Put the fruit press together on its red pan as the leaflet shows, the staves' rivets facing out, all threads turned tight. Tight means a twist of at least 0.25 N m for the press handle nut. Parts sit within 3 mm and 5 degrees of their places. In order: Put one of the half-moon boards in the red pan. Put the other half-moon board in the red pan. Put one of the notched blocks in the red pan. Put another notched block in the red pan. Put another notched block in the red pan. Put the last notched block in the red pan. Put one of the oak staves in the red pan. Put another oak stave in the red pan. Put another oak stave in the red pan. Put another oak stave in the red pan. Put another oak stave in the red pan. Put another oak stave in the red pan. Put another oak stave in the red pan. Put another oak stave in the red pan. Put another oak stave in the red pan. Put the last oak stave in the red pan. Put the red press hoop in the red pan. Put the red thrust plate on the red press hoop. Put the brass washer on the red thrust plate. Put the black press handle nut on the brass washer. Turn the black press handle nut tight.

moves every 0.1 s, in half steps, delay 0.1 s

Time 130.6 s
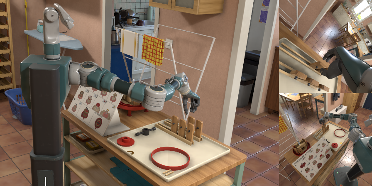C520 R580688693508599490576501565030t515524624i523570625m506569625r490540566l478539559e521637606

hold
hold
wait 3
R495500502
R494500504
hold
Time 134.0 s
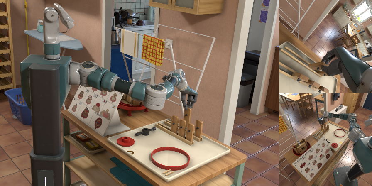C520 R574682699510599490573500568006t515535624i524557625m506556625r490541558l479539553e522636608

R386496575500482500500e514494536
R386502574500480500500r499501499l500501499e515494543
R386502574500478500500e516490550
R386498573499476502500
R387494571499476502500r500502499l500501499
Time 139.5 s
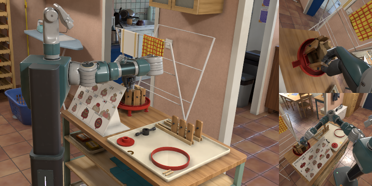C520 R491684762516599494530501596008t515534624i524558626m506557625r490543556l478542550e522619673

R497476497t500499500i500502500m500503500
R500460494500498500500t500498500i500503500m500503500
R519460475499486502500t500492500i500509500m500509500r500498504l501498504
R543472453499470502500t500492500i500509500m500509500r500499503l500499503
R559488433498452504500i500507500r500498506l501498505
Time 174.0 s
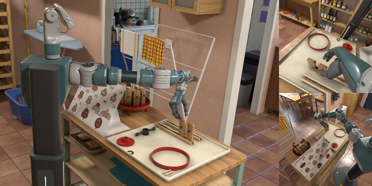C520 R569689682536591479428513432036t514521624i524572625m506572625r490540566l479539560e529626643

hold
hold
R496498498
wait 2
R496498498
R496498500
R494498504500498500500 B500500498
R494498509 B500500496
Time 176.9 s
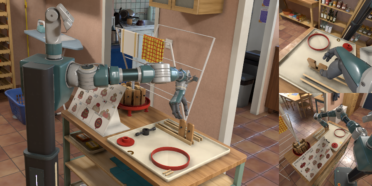C520 R568689682536590478428512432036t514521624i524572625m506572625r490540566l479539560e529621645

R481498544502492498500 B500501479
R482498543500492498500 B500500479
R481498539500492500500 B501500480
R484498537500494500500 B501501482
R487498533500494500500e490496536 B501501484
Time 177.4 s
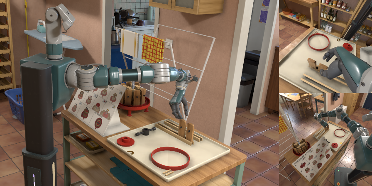C520 R569689681536591478428513432036t514521624i524572625m506572625r490540566l479539560e528621645

R485496532500494500500 B500501486
R485496526500494500500 B500500487
R490498520 B500500489
R492498516500496500500 B501500491
R492500512 B500501494
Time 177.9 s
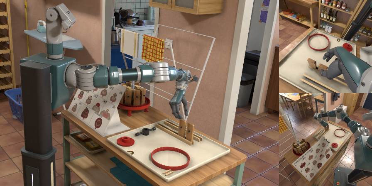C520 R569689681536590478427512432036t514521624i524572625m506572625r490540566l479539560e527620645

R492498508 B500501496
hold
hold
R498500498
hold
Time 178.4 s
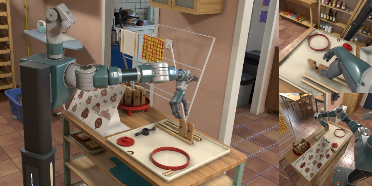C520 R568689681536591478427512432036t514521624i524572625m506572625r490540566l479539560e527620646

hold
hold
E509500
E534502
E568504
E601506
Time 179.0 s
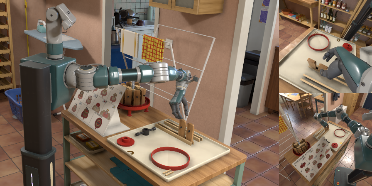C520 R568689681536591478427512432036t514521624i524572625m506572625r490540566l479539560e527620646

E620507
E622508
E604507
E571505
hold
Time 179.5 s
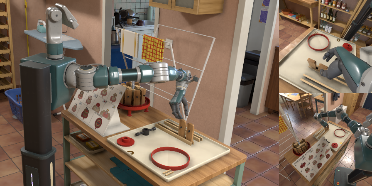C520 R568689681536591478427512432036t514521624i524572625m506572625r490540566l479539560e527620646

hold
hold
hold
hold
hold
R496506499t501501500
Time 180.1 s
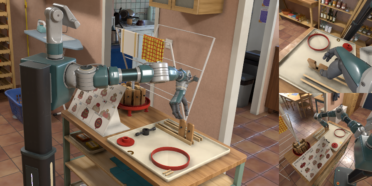C520 R569689681536591478427512432036t514521624i524572625m506572625r490540566l479539560e527620646

R497514500t501505500i500496500m500496500
R497522500
R496526502501498498500t500505500i500496500m500496500
R496524499t500504500i500496500m500496500
R496518499t500504500m500496500
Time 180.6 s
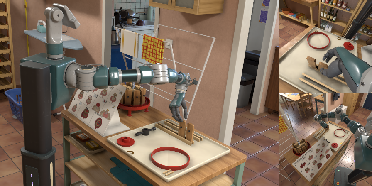C520 R568695682536590478428512432026t515527624i524568625m506568625r490540566l479539560e527623647

Rt500504500i500496500m500496500
R497502497t500504500i500496500m500496500
Rt499504500i500496500m501496500
Rt499504500i500496500m501496500
Rt500504500i500496500m500496500
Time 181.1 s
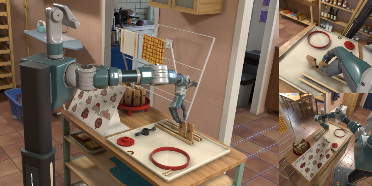C520 R568697681537590478428513432014t515533624i524562625m506561625r490540566l479539560e527624647

Rt500505500i500496500m500495500
Rt500500499i500496500m499500500
R497498500t500504498i499499499m500499499
Rt501512496i499497498m500496497r500501498l500501498
Rt502519494i498494498m500492497r500500497l501500497
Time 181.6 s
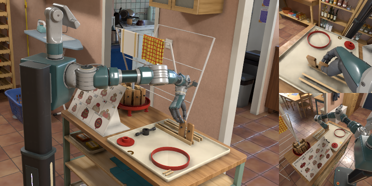C520 R569697682537590478428513432009t515534624i524559625m506559625r490540566l479539560e527624647

R496496499t502519494i499492498m499491497l501501497
R496482499t502517494m499491496r500500497l501501497
R496468499500502500500i499491497r500500497
R489448504500508500500i498492497r500500497l500500498
R478436513498516499500r500500497l500500498
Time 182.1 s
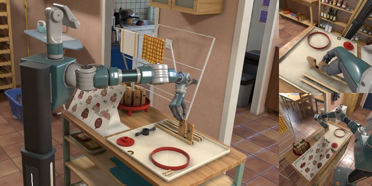C520 R568692682536590478427512433007t515537624i524558625m506559625r491540561l479540555e527623647

R454446534498532499500e491486529
R433468556500548500500r499501498l500501498e485496551
R422488565499558502500
R422498565499564502500
R426502560500568500500r500501498l500501499
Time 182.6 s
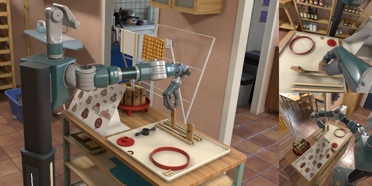C520 R554683694525590465407512464007t515537624i523559625m506559625r490541558l479541552e524620654

R430502559500570500500
R438500562502572501500
R445498566502574501500t501516494r500502499l500500499
R454496571502576501500
R463492573502576501500
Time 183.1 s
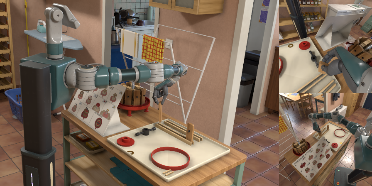C520 R537683711498590456405511528007t515537624i523559625m506559625r490543556l478542551e522624659

R473488577502576501500e499494502
R481486576503576500500e500488494
R490482576503578500500e505488488
R497480577503578500500
R504480578503578500500
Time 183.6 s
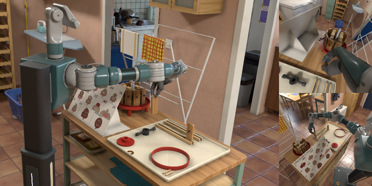C520 R531680732469590468445510583007t515537624i523558625m506559625r490543555l478542551e523623658

R507478578504576498500
R508478576503576497500
R505478579503576497500e498472499
R500482582503574497500e492468512
R492486586503572497500e485464527
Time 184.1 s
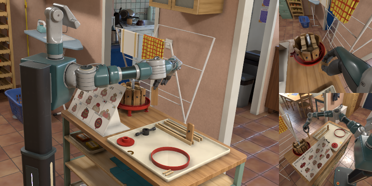C520 R532675754457590496510510599007t515537624i523558625m506559625r490543555l478542551e524619655

R481492589503570497500
R472496590503570497500e467462556
R461504591501566496500e457476571
R452510588501558496500e449492580
R449514580503542497500e449508577
